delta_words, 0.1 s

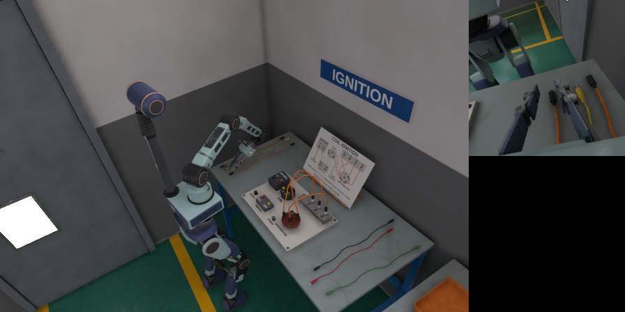R -212 1449 1602, -72 58 -39, -47 0 88, 34. Base. Camera 1518, -9 65 76, 99 14 0

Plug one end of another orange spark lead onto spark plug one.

R left 5 down 11 away 3 ccw 1 tipleft 1 B500500500
